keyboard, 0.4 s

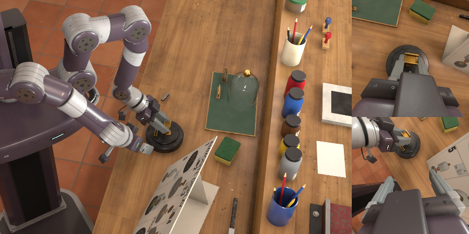R -41 1432 1098, 32 82 47, 83 0 -56, 94. L 54 1527 1252, 68 72 -9, -14 0 -99, 32. Base. Camera 1604, 5 76 65, 100 -6 0

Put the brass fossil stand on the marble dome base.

L> f2 z16
